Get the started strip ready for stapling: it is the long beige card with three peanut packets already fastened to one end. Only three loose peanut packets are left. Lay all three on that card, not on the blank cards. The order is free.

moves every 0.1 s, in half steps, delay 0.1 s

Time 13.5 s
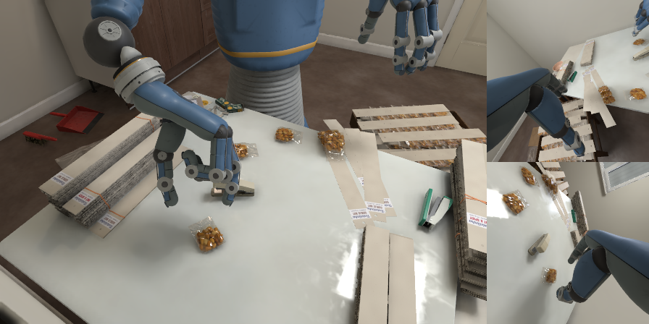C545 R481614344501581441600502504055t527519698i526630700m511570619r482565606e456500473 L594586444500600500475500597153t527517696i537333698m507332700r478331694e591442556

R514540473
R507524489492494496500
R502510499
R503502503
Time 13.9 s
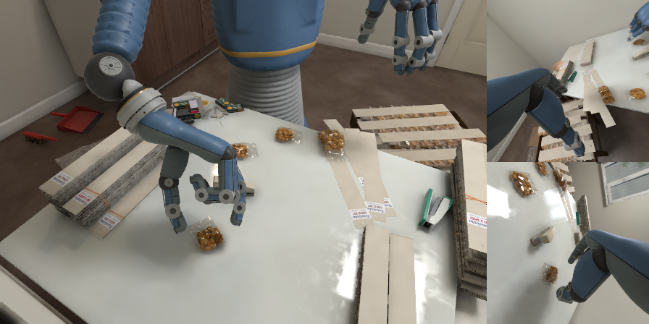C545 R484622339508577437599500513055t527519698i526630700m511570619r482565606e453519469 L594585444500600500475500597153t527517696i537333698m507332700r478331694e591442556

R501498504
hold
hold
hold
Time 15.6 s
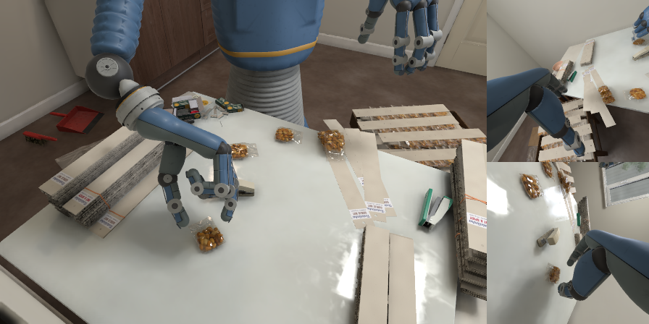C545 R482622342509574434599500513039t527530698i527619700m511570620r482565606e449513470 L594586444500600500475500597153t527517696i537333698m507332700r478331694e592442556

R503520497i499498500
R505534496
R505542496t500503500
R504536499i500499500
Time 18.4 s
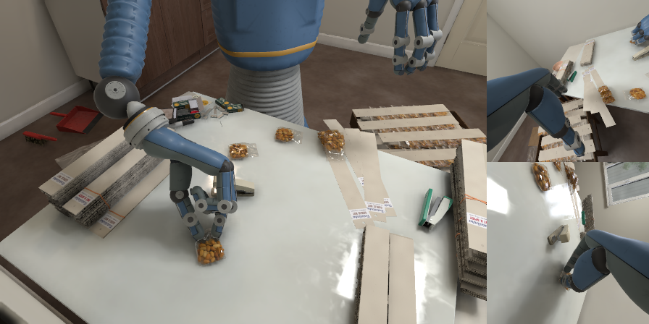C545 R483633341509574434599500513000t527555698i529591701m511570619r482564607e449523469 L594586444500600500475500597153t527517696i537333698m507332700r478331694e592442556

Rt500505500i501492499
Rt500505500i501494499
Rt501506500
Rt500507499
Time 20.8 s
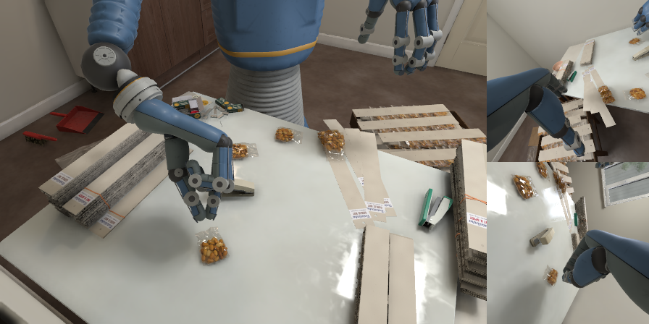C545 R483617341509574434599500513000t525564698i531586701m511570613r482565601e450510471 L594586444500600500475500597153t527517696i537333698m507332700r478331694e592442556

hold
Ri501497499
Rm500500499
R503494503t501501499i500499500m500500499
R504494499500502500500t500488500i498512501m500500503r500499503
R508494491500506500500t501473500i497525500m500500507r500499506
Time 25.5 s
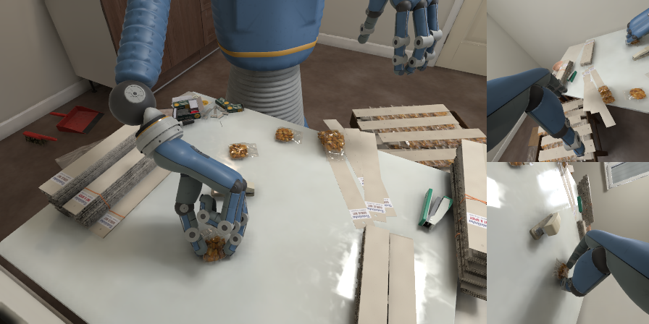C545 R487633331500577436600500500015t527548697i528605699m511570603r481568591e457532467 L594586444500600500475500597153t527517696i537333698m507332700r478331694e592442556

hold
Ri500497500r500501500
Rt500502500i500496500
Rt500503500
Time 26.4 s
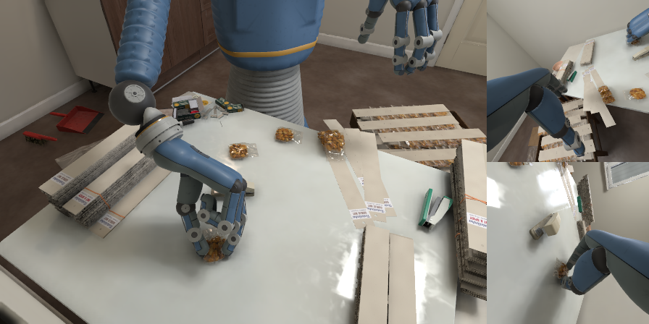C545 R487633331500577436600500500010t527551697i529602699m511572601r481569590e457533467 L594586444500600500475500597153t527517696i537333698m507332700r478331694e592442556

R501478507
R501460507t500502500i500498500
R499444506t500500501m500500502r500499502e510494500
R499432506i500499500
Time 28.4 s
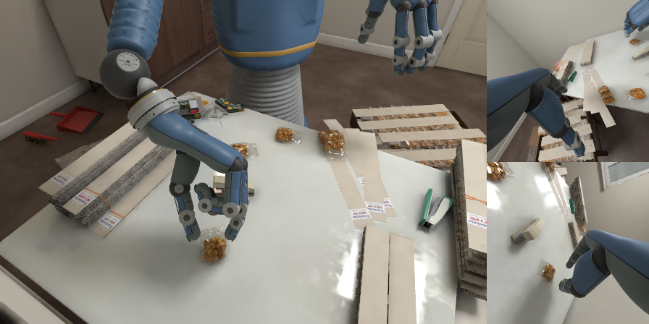C545 R487619331499578437600500498029t526537698i527612700m510571620r481564607e458520468 L594586444500600500475500597153t527517696i537333698m507332700r478331694e591441556

R504516507504506499500
R502518506503506500500
R501520507
R501522507500504500500
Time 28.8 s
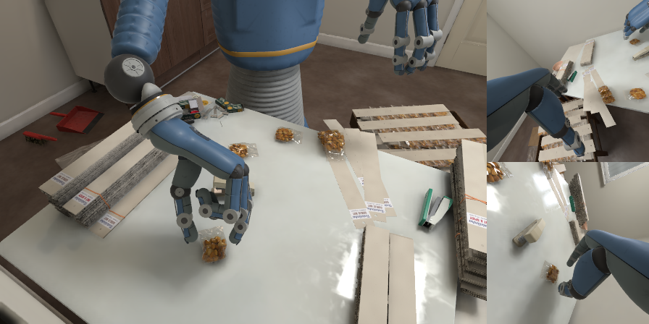C545 R487623331496580440600500494036t526533698i527617700m510571620r481564607e459523468 L594586444500600500475500597153t527517696i537333698m507332700r478331694e591441556

R501524507
R501524507500502500500
R499522506
R499520506
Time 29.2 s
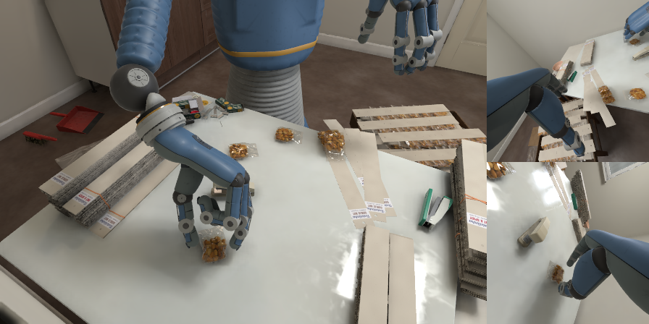C545 R487628332495580441600500492036t526533698i527617700m510571620r481564607e460526468 L594586444500600500475500597153t527517696i537333698m507332700r478331694e591441556

R501518507
R501514507
R501506507
hold
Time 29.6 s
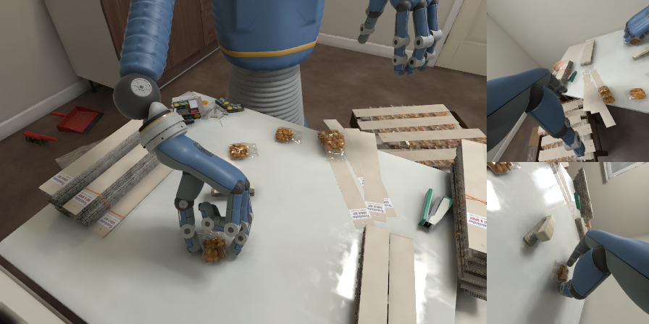C545 R487632332495580441600500492036t526533698i527617700m510571620r481564607e459529467 L594586444500600500475500597153t527517696i537333698m507332700r478331694e591441556

hold
hold
R499496506
Rt500508500i500494500
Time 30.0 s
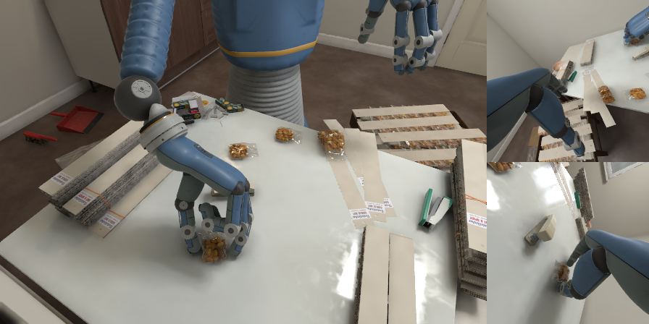C545 R487633332495580441600500492036t526533698i527617700m510571620r481564607e459530467 L594586444500600500475500597153t527517696i537333698m507332700r478331694e591441556

hold
R501494507t500507500i500493500
Rt500506500i500493500
Rt500506500i501493500
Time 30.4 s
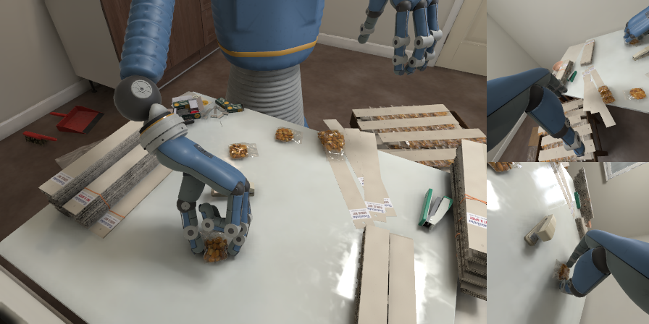C545 R487633332495580441600500492025t526541698i527612700m510570620r481564607e459530467 L594586444500600500475500597153t527517696i537333698m507332700r478331694e591441556

Rt500505500i501492500
Rt500505499i501492499
Rt500505499i501492499
Rt500505500i501493500
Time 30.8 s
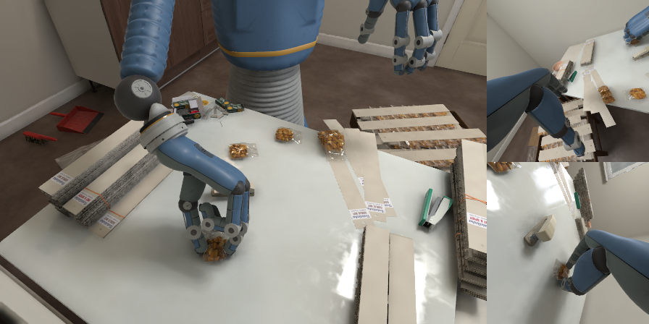C545 R487633332495580441600500492015t526547698i528604700m510570620r481564607e459530467 L594586444500600500475500597153t527517696i537333698m507332700r478331694e591441556

R499496506
Rt500504500i500494500
Rt500506499i501492499
Ri501492499
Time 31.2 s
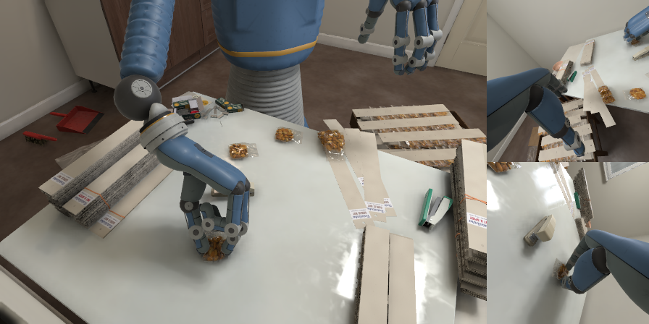C545 R487633332496580441600500492009t526551698i529599701m510570620r481564607e459530467 L594586444500600500475500597153t527517696i537333698m507332700r478331694e591441556

Rt500505500i501492500
Rt500504500i501493500
Rt500504500i501492499
Rt500506500i501490499
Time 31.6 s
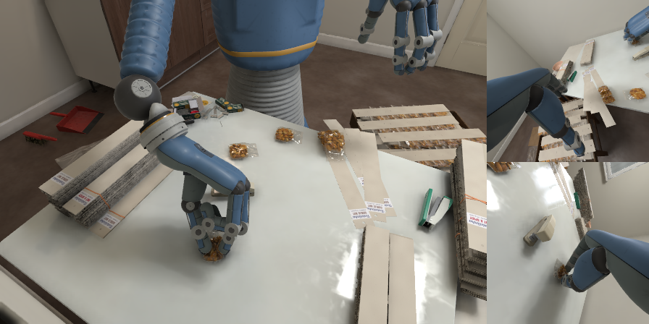C545 R487632332496580441600500492001t526555698i529593701m510570620r481564607e459530467 L594586444500600500475500597153t527517696i537333698m507332700r478331694e591441556

Ri501491499
Rt501507499i502490498
Rt501507499i501495498
Rt501507499
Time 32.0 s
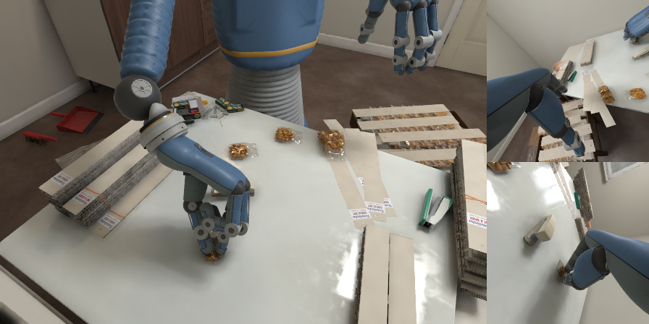C545 R487632332495580441600500492000t526559699i530586701m510570620r481564607e459530467 L594586444500600500475500597153t527517696i537333698m507332700r478331694e591441555

Rt501504498i501494498m500500499r500500499
Rt502506498i502489498m500500496r500501496
Rt502509497i502486496m501499495r500500495
Rm501499495r500500495
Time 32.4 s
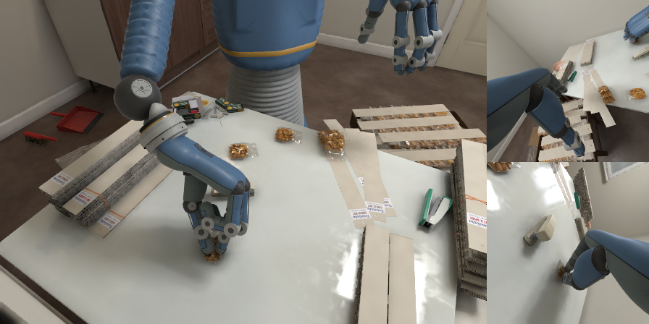C545 R487632332495580441600500492000t525560698i530586701m510570617r481565604e459530467 L594586444500600500475500597153t527517696i537333698m507332700r478331694e591441555

Rt502511497m500500495r500500495
Rt502513497i502489497m500500495r500501495
Ri502489497m500500495r500501496
Rm500500495r500501496
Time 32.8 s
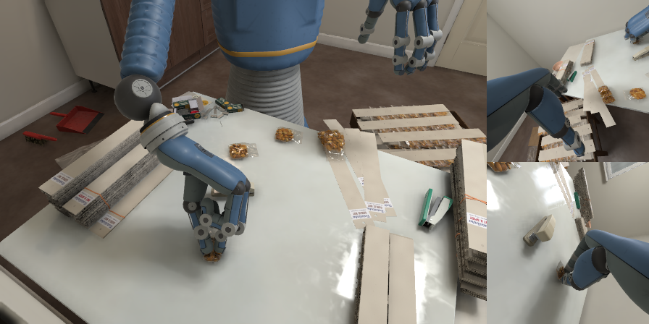C545 R487632332495580441600500492000t525558699i531583700m511570610r481565597e459530467 L594586444500600500475500597153t527517696i537333698m507332700r478331694e591441556

Rm500500495r500501496
Rm500500495r500501496
Rm500501496r500501496
Rr500502497
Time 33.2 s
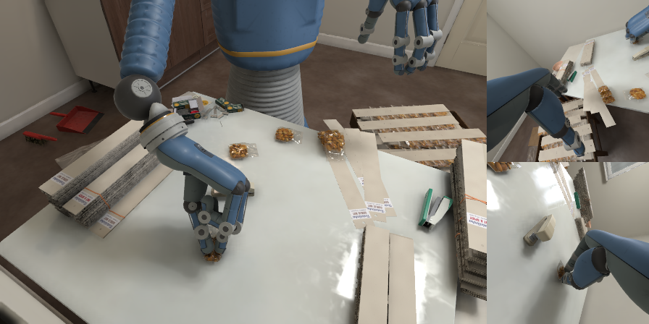C545 R487632332495580441600500492000t525559699i531585701m511570604r481567592e459530467 L594586444500600500475500597153t527517696i537333698m507332700r478331694e591441556

Rm500502498r500502498
hold
hold
hold
hold
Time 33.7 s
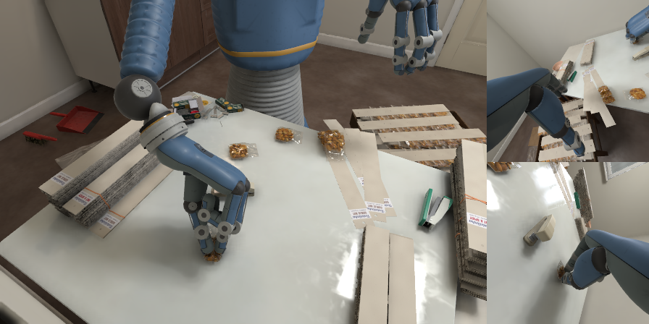C545 R487632332495580441600500492000t526559699i531585701m511572601r481569590e459530467 L594586444500600500475500597153t527517696i537333698m507332700r478331694e591441555

hold
hold
hold
hold
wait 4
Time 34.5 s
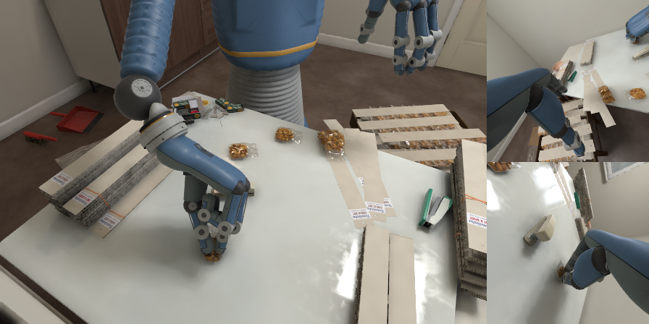C545 R487632332495580441600500492000t526559699i531585701m511572601r481569590e459530467 L594586444500600500475500597153t527517696i537333698m507332700r478331694e591441555

R498492507
R498486507
R498472507
R499460506t502510497i501489497
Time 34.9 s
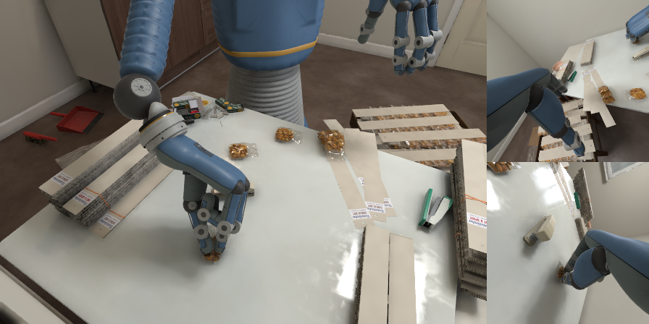C545 R487632332495580441600500492000t525559699i531584701m511572601r481569590e459529468 L594586444500600500475500597153t527517696i537333698m507332700r478331694e591441556

R502446506i501490497
R502440506t502511497
R501442507t502508498i501493498m500500501r500500501
R499448506m500499503r500499503
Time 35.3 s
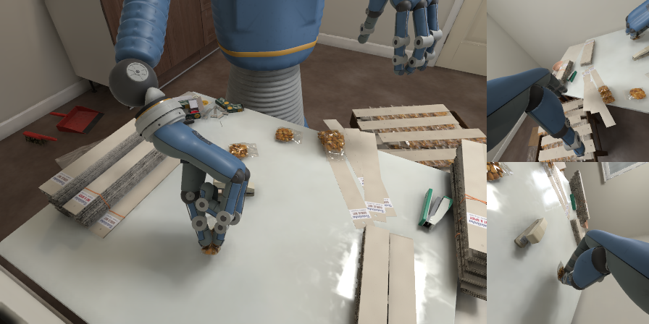C545 R487624332495580440600500492000t525559699i531583700m511572601r481569590e459523468 L594585444500600500475500597153t527517696i537333698m507332700r478331694e592441556

R499460506t502508498i501494498m500499504r500499504
R501472504m500499504r500499504
hold
R501490504m500500502r500499502
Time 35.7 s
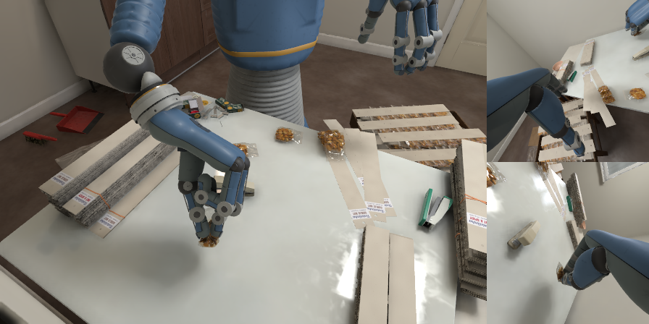C545 R487618332495580441600500492000t524557699i531582700m511571606r481568594e459518469 L594586444500600500475500597153t527517696i537333698m507332700r478331694e592441556

Ri501495499
hold
hold
hold
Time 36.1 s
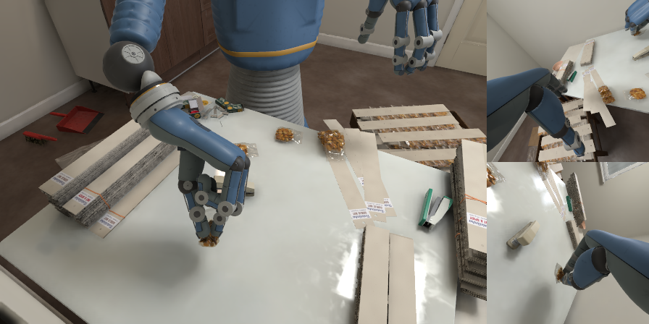C545 R487617332495580441600500492000t523558699i531582700m511571607r481567596e459517469 L594586444500600500475500597153t527517696i537333698m507332700r478331694e591441556

hold
R509494508
R523492512e520520496
R556492521500502500500e541502500
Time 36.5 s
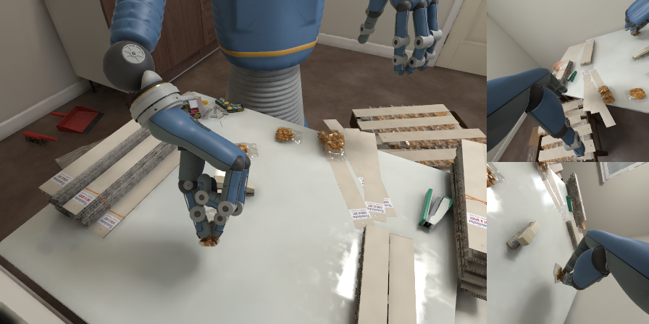C545 R488617332495580441600500492000t523558699i531582700m511571607r481567596e459517469 L594586444500600500475500597153t527517696i537333698m507332700r478331694e591441556

R591490529500504500500t504509498e560484508
R621492538500506500500t504510498i501493498r500500499e573476510
R639492541498506501500i501492498m500500498r500501498e581476514
R646494546500506503500t505511497i501491497m500500496r500501496e587484514
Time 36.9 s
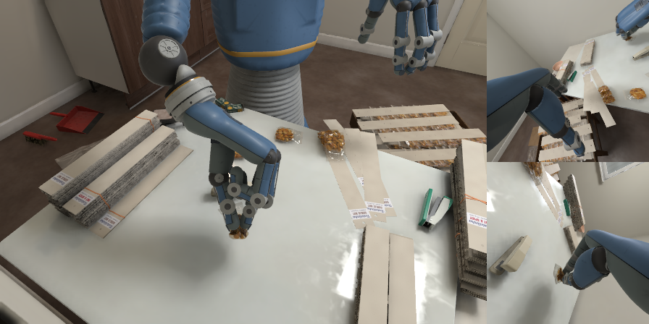C545 R504617336494580441599499490000t522559699i531582700m511571607r481567595e468511470 L594586444500600500475500597153t527517696i537333698m507332700r478331694e592441556

R646496546501506502500t505513497i501491497m500501496e588492519
R646494546500506500500t505514496i501491497m500501497r500501497e590498519
R646496546499506498500e592508518
R647498548499506498500m500500498
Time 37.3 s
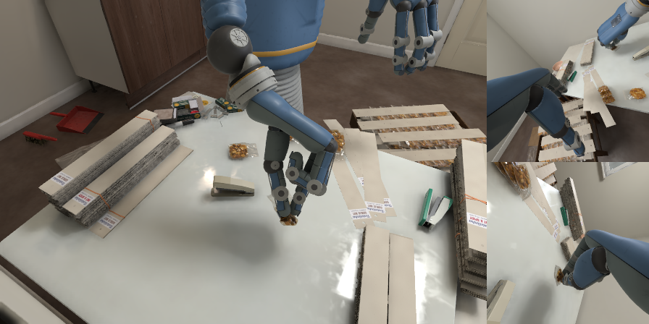C545 R529617343491580441599501485000t521557699i531579699m511572603r481568591e482504474 L594586444500600500475500597153t527517696i537333698m507332700r478331694e592441556

R646500546
R642512544500504500500
R631524540500504500500
R603544535500504500500
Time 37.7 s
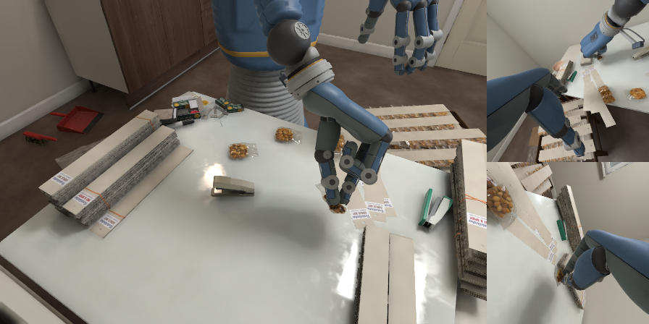C545 R555618350488580442598501482000t521557699i531579699m511572601r481569591e498503479 L594585444500600500475500597153t527517696i537333698m507332700r478331694e591441556

R570552526499502498500e549572504
R533556515
R511548507
R497534503
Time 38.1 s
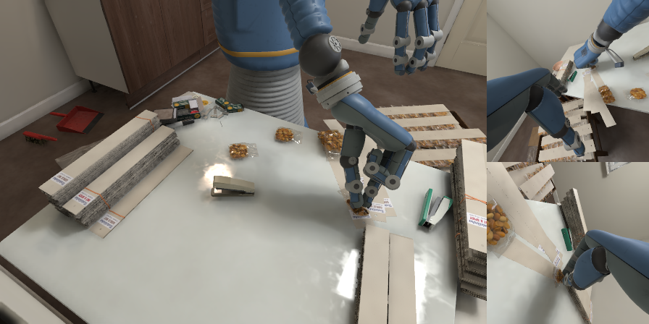C545 R567628354487581442598502480000t520557699i531579699m511572601r481569591e508511481 L594586444500600500475500597153t527517696i537333698m507332700r478331694e591442556

R494518502i501493498
R495506504t507507498i500502500m500499504r500499503
Rt507492499i497523503m500499509r500497510
Rt506481499i496529501m500497513r500498511 L500498503
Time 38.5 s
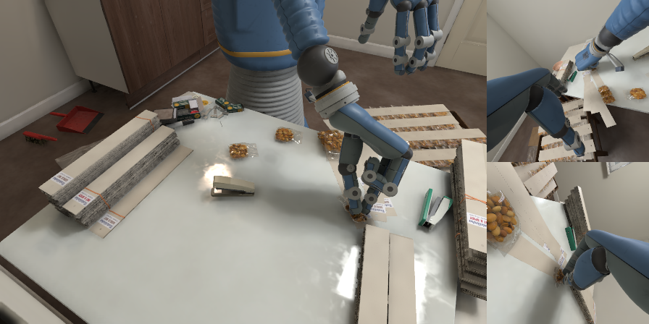C545 R567631353488580442598501480000t522559698i531581700m511571604r481568593e507515479 L594586444500600500475500597153t527517696i537333698m507332700r478331694e591442556

Rt502478500i497524499m500499514r500499509
Rt500487500i498514498m500498507r500499507
Rm500500504
R497496505m500501502
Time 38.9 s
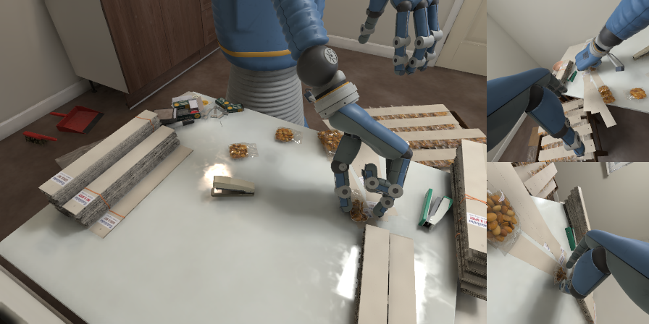C545 R567632353488580442598501481025t526538698i528610699m511569618r481565605e506515479 L594586444500600500475500597153t527517696i537333698m507332700r478331694e591442556

hold
Rt500501500
hold
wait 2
R497496505t500497500i500502500
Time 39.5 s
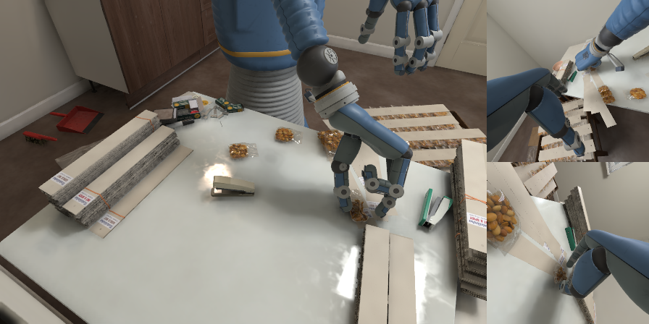C545 R567632353488580442598501481027t526538698i527612699m511570620r481565606e506515479 L594586444500600500475500597153t527517696i537333698m507332700r478331694e591442556

R497486505t500494500i499505500
R497474505
R494448508500502500500
R486428511500506500500
R466424528500516500500
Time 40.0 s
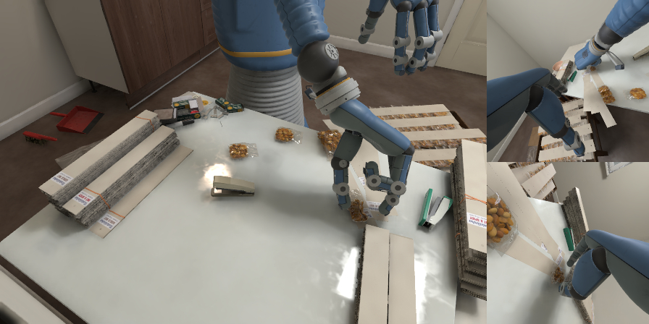C545 R567628353488580442598500481035t526533698i527617699m511570620r481565606e506512480 L594586444500600500475500597153t527517696i537333698m507332700r478331694e592442556

R447436543502526499500e482416520
R443464547502526499500e469434510
R452490542504520499500e459468494
R461514537506516501500e434502473
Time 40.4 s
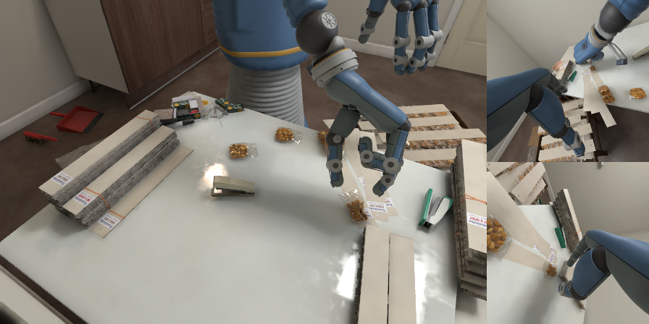C545 R561616358481580443595500469035t526533698i527617699m511570620r481565606e500496482 L594586444500600500475500597153t527517696i537333698m507332700r478331694e592442556

R470512532503512500500e404516462
R474498529500512500500e410518465
R473490524499510498500e444510481
R474496529500510500500
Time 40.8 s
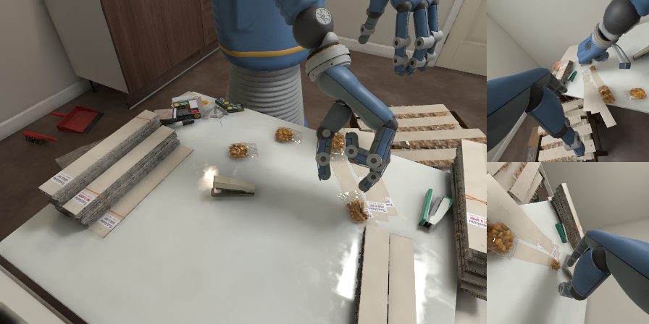C545 R556617362476581446592500460035t526533698i527617699m511570620r481565606e484496477 L594586444500600500475500597153t527517696i537333698m507332700r478331694e591442555

R476500527500512500500
R475500526502512499500
R457500535503520500500
R427500557503536500500
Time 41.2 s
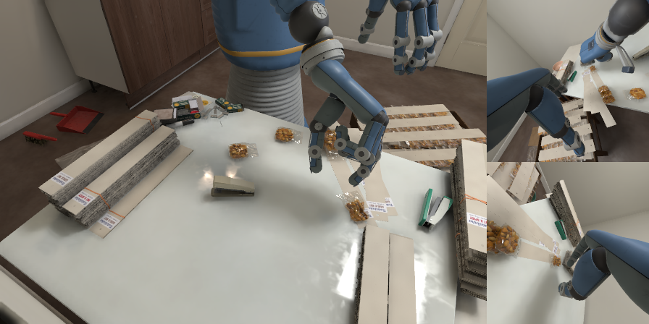C545 R551616366473581447589500454035t526533698i527617699m511570620r481565606e476495476 L594586444500600500475500597153t527517696i537333698m507332700r478331694e591441555

R401498578503550500500e468472508
R389498588502558499500
R382498589503560500500
R380500587506562501500
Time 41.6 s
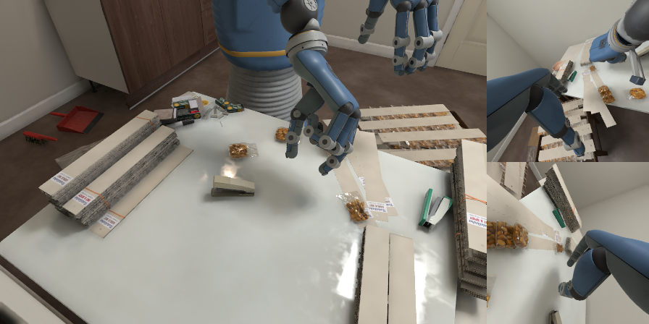C545 R536616377462581456574498433036t526533698i527617699m511570620r481565606e468489478 L594586444500600500475500597153t527517696i537333698m507332700r478331694e592442555

R379502586507562502500
R382504586508562504500e499482508
R390512580507558505500e501496502
R402524570505552506500
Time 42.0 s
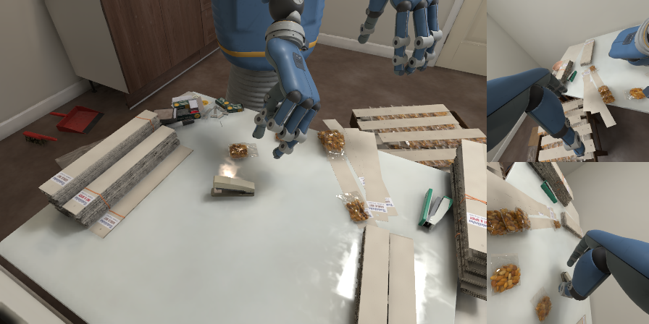C545 R515617393452583473546497411036t526532698i527617699m511570620r481565606e464482481 L594586444500600501475500597153t527517696i537333698m507332700r478331694e592442555

R426532552504538505500
R456530531504524505500
R481518515
hold
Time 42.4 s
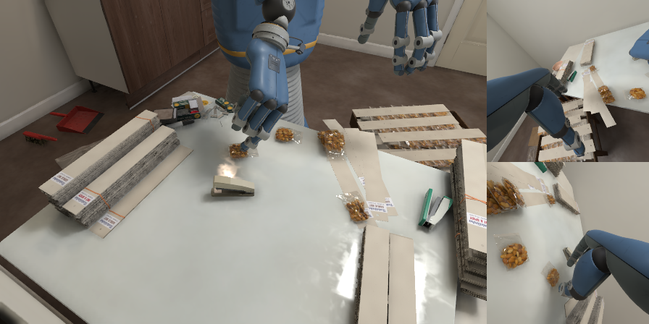C545 R501622404447584486522498403036t526532698i527617699m511570620r481565606e463482481 L594586444500600500475500597153t527517696i537333698m507332700r478331694e592442555

hold
hold
hold
R500498503
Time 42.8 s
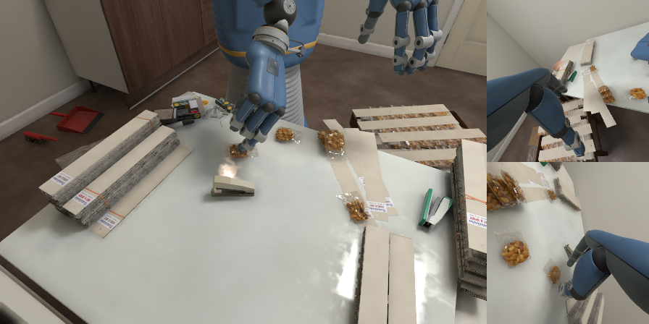C545 R500623405445583489520500402036t526532698i527617699m511570620r481565606e464483480 L594586444500600500475500597153t527517696i537333698m507332700r478331694e591442555

hold
R500500503
hold
hold
hold
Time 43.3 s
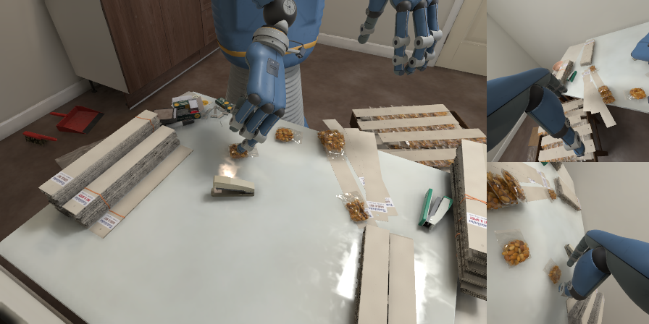C545 R500624405445583489520500402036t526532698i527617699m511570620r481565606e464483480 L594586444500600500475500597153t527517696i537333698m507332700r478331694e591442555

hold
R501498502
R500508500
R500520500t500505500i500497500
R499534498t500506500i500496500
R500540500
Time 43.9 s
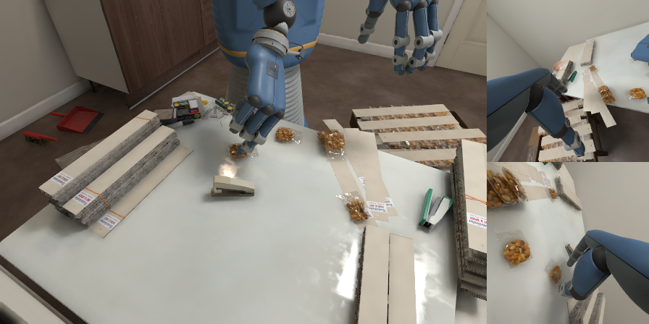C545 R500625405445583489520500402034t526533698i527617699m511570620r481565606e464485480 L594586444500600500475500597153t527517696i537333698m507332700r478331694e591442555

R500534500t500504500i500496500
R503522503t500504500
R503508503i500496500
R501502504t500503500i500496500
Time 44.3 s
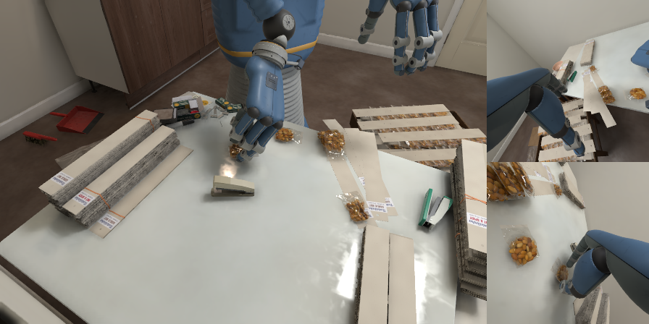C545 R499632404445583489520500402025t526540698i527612699m511570620r481565606e466489478 L594586444500600500475500597153t527517696i537333698m507332700r478331694e591442555

Rt500503500
Rt500503500i500496500
Rt500503500i500496500
Rt500503500i500496500
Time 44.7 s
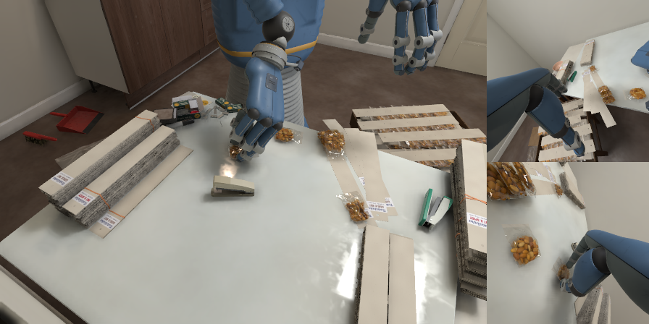C545 R499633404445583489521500402020t526544698i528608700m511570620r481565606e466490477 L594586444500600500475500597153t527517696i537333698m507332700r478331694e591442555

Rt500503500i500496500
Rt500503500i500495500
Rt500503500i501495500
Rt500504500i501495500
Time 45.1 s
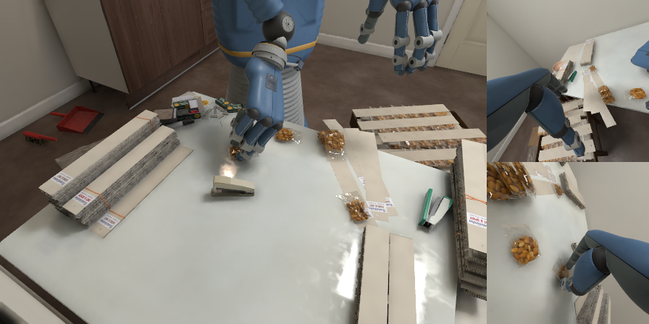C545 R499633404445583489521500402014t526547698i528604700m511570620r481565606e466490477 L594586444500600500475500597153t527517696i537333698m507332700r478331694e591442555

Rt500504500i501495500
Rt500504500i500494500
Rt500504500i500494500
Rt500505500i500493500
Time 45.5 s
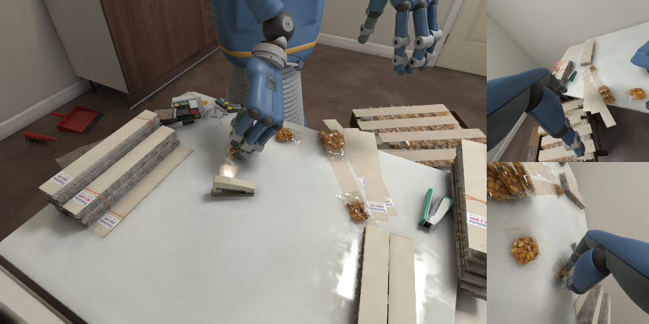C545 R499632404445583489521500402009t526550698i529599701m511570620r481565606e466490477 L594586444500600500475500597153t527517696i537333698m507332700r478331694e591442555

Rt500505500i501493500
Rt500505500i501492499
Rt500505500i501491499
Rt501506499i501492499
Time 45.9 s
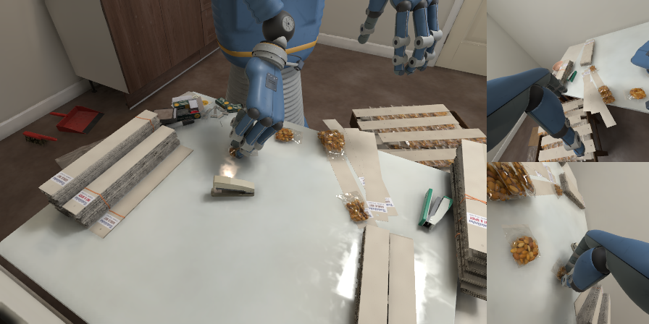C545 R499632404445583488521500402000t526555698i529592701m511570620r481565606e466489477 L594586444500600500475500597153t527517696i537333698m507332700r478331694e591442555

R501492504t501506499i501492499
R501484504t501506500i501492499
R500466503i501493499
R501450502t501506500i501494499
